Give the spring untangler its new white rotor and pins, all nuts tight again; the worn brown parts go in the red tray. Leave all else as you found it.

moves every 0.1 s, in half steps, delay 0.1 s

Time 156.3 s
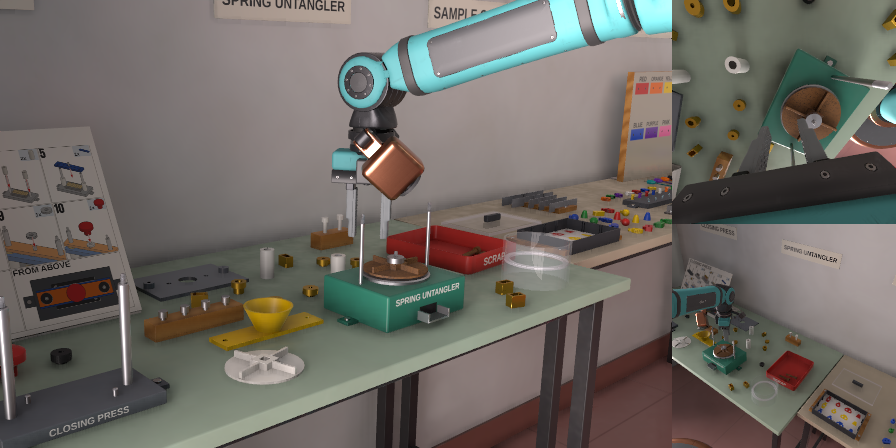C514 R516578537499600500599501485038

R554538477
R528556489
R512548495
R505532497
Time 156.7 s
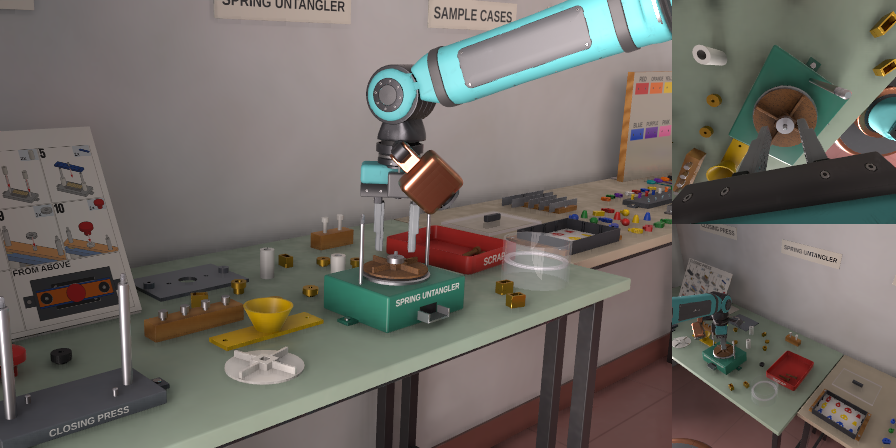C514 R524582533499600500600501493038

hold
hold
hold
hold
R502498499500500500481
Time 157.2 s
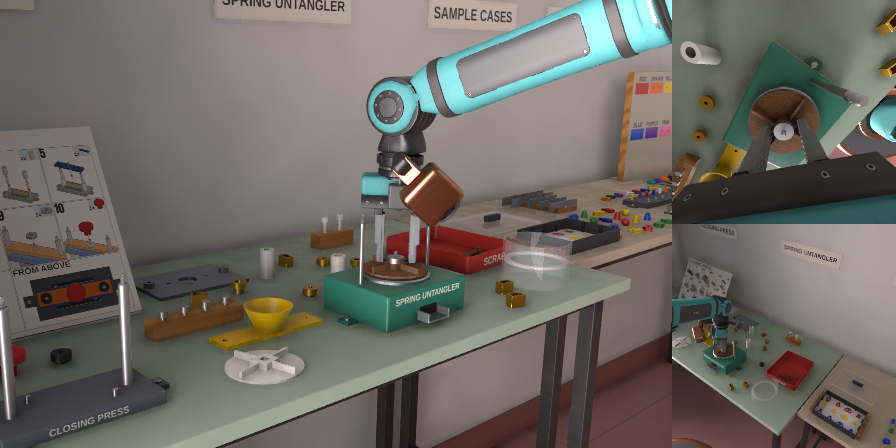C514 R525586533500600500600500493038

hold
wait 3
R500498500500500500493
R500498500500500500504
hold
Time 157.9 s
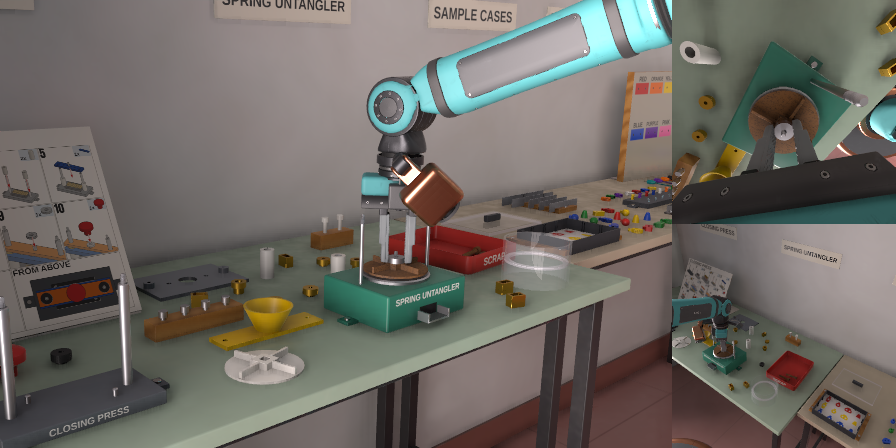C514 R525586533500600500600500493024

R502498499
hold
hold
hold
hold
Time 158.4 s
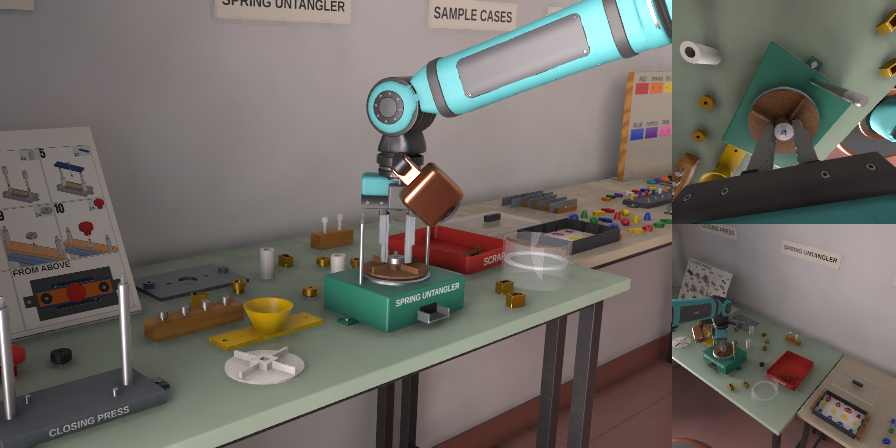C514 R525586533500600500600500493024

R502468500
R500436498
R499398489500502500500
R492376473500506500500
R484380442500510500500
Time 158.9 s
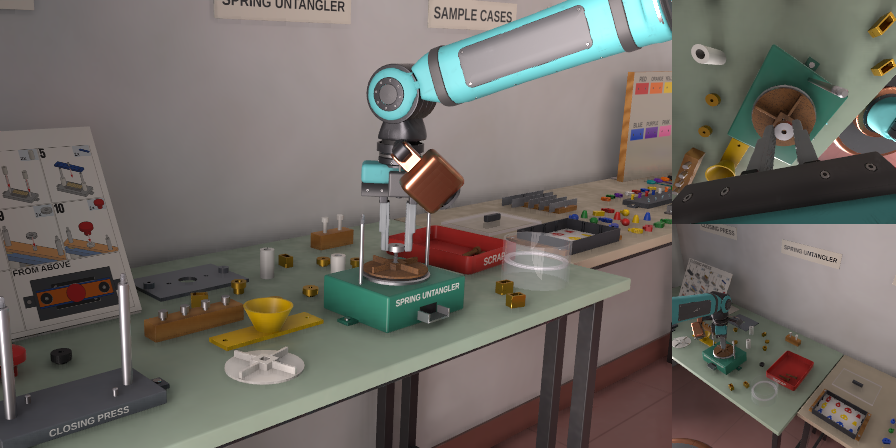C514 R525579533500600500600500493024

R475398413500514500500
R466432384500514500500
R462466368500516500500
R462514368500516500500
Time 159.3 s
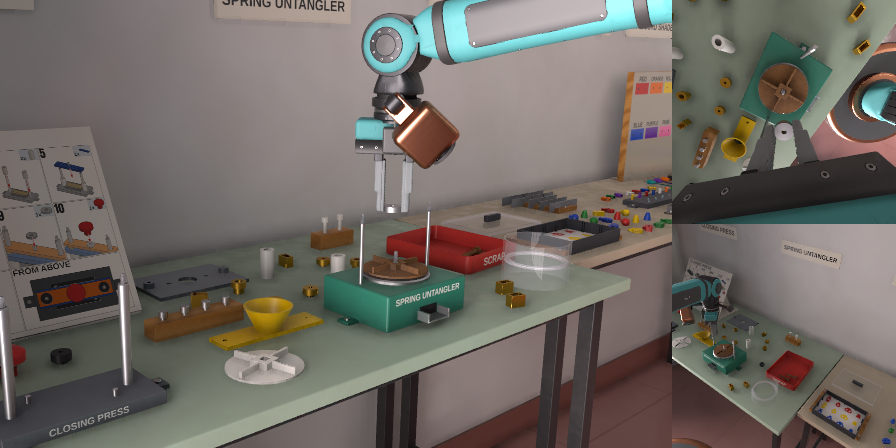C514 R521563523500600500599500487024

R465556378500518500500
R472596400498518501500
R478624424498518501500
R487642447498516501500
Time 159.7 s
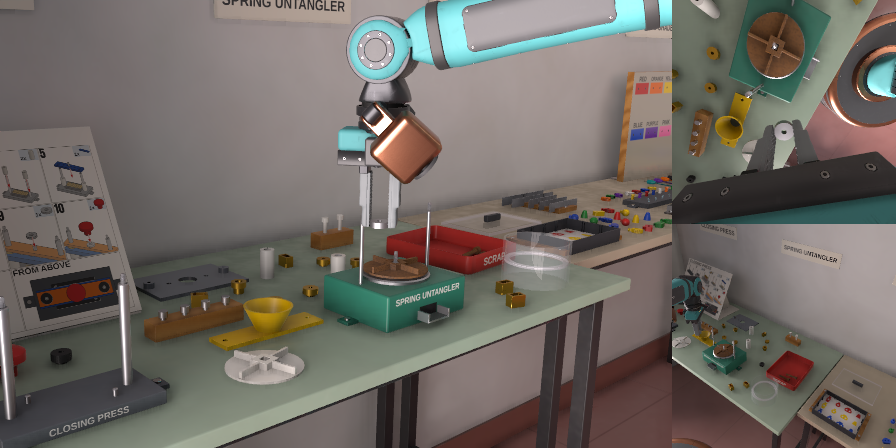C514 R516566506500600501598500480024

R492650465498514501500
R498644477500512502500
R500632485500510500500
R500606492
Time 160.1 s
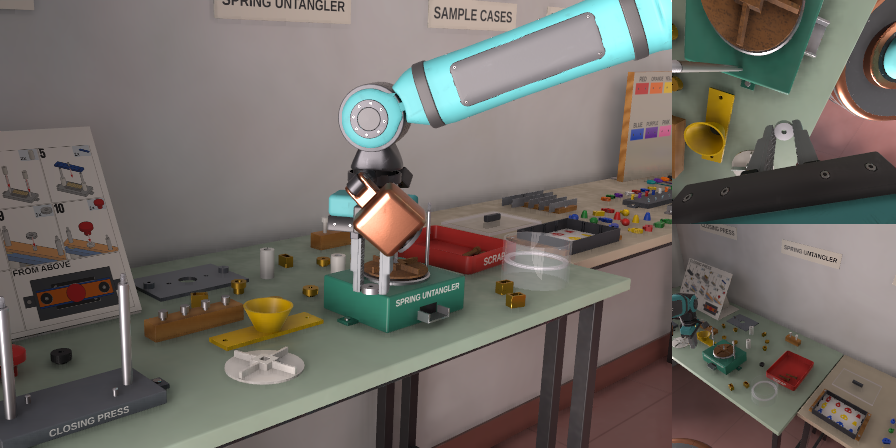C514 R514587498500600500596500472024

R501578496500504500500
R502546499
hold
hold
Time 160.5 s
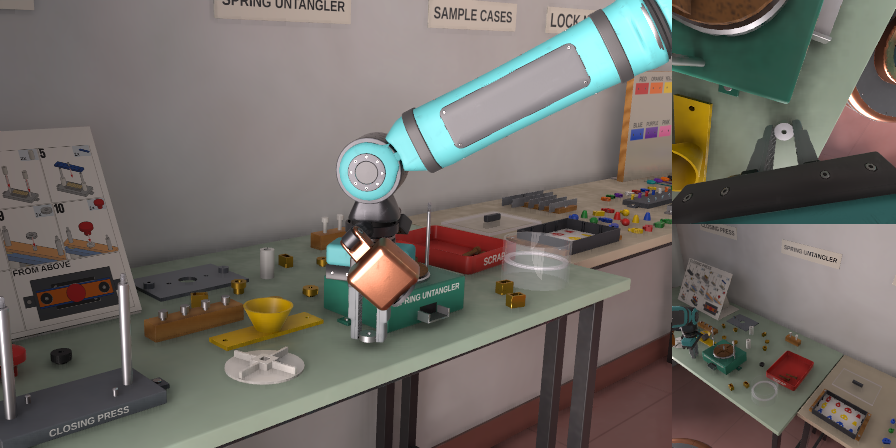C514 R513604496500600500595500468024

hold
hold
R502498500500500500514
hold
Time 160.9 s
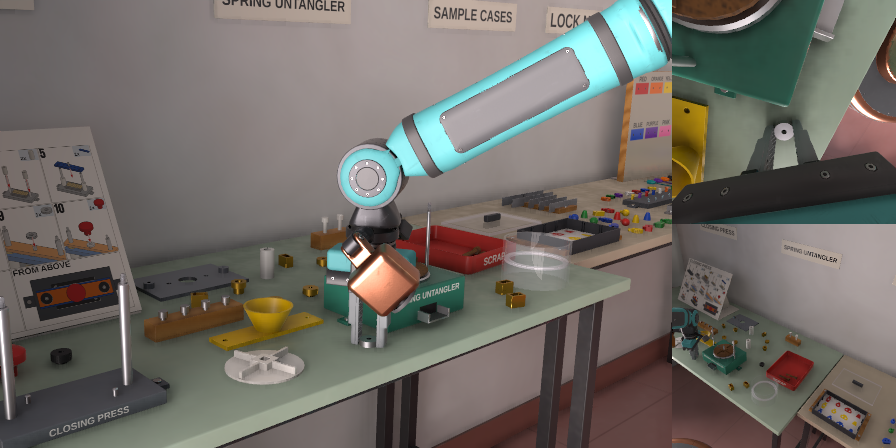C514 R513605496500600500595500468024

hold
hold
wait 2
R502478499
R502454499
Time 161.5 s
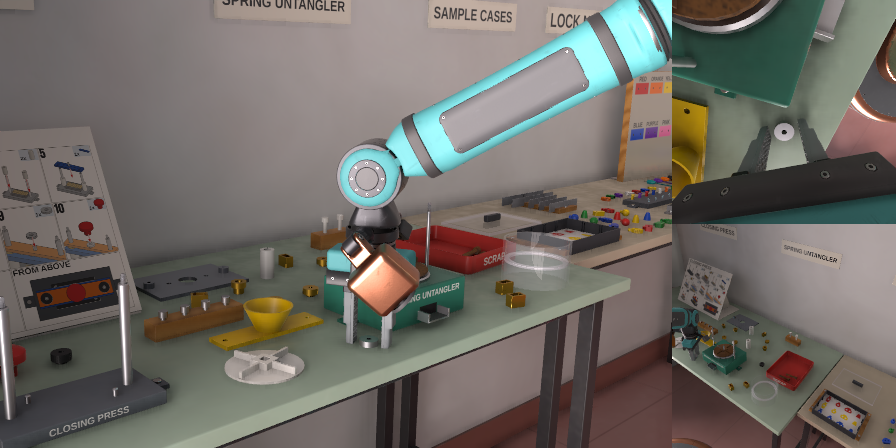C514 R513605496500600500595500468038

R502418500500498500500
R503388503500496500500
R504366507500492500500
R505354512500490500510
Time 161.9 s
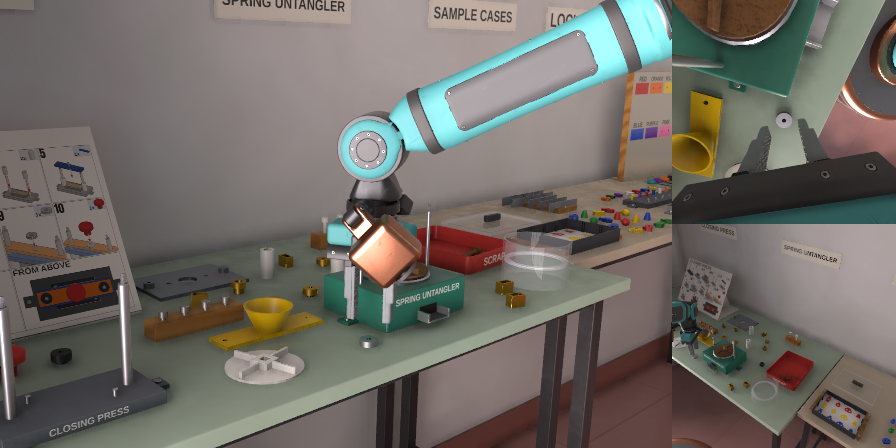C514 R513594497500600500595500469038

R510350519500488500500
R511352528500486500500
R518356544500486500500
R521368563500486500500
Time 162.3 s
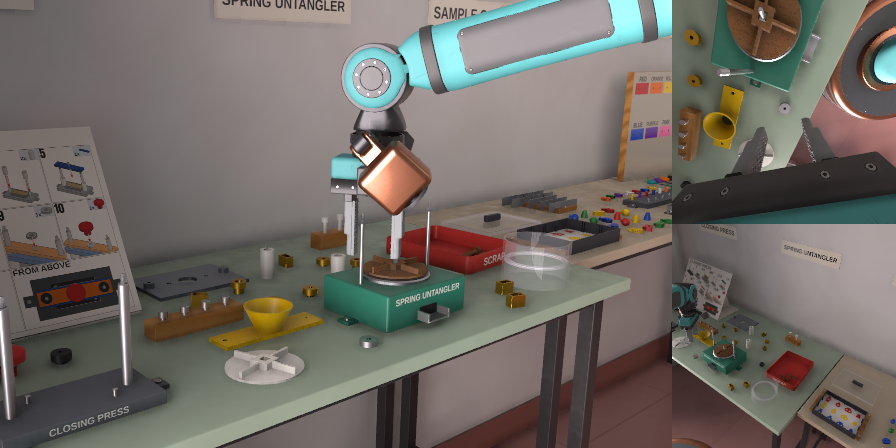C514 R514572500500600500597500475048

R529394588500486500500
R536426608500484500500
R540472624500484500500
R542512626502486500500
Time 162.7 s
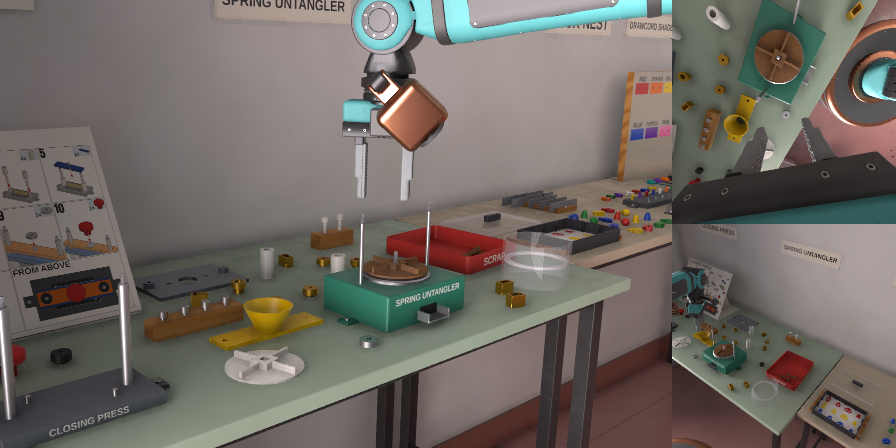C514 R518556512500600499598500483048

R538558615502486499500
R531594595502488499500
R522622566502488499500
R516634541502490500500
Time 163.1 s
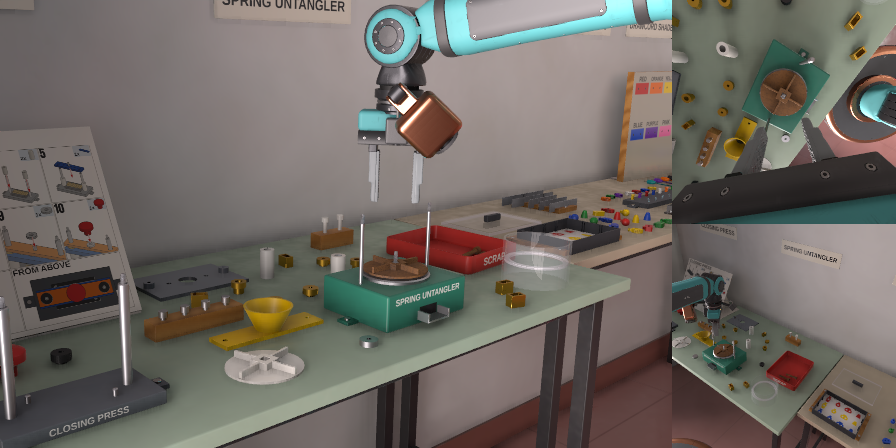C514 R523564529500600499599500490048

R511622521
R506602510
R503576503
R502556500
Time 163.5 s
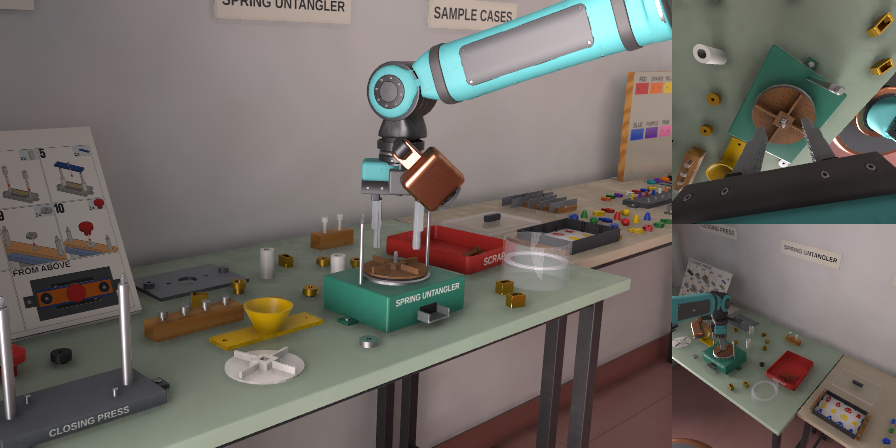C514 R525582533499600500600501493048

R502534499
R502518499
hold
hold
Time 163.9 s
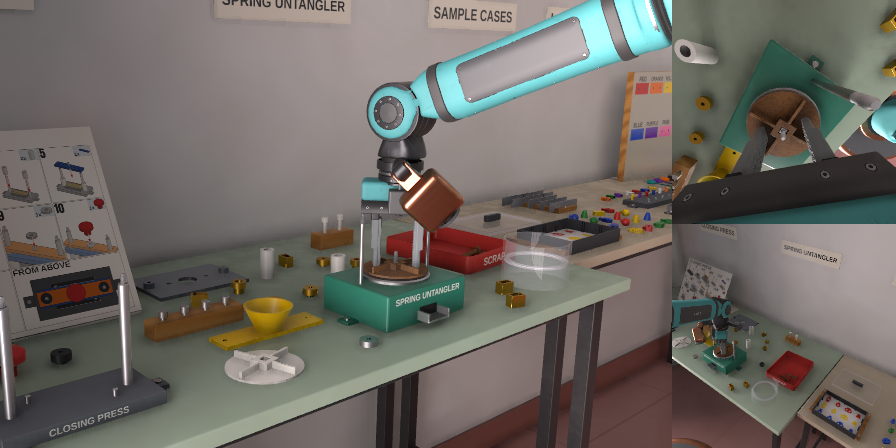C514 R525588533500600500600500493048

hold
hold
R502498500500500500480
hold
hold
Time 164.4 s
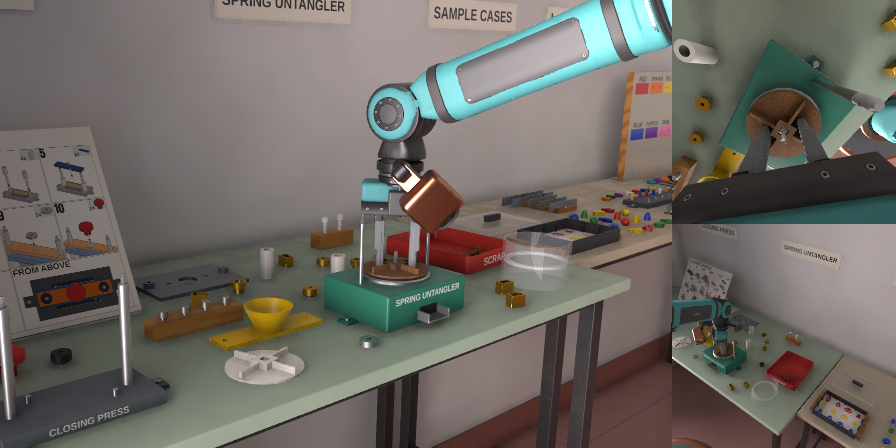C514 R525588533500600500600500493036

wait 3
R502456499500500500490
R502416499
R502372500500502500500
R503356503
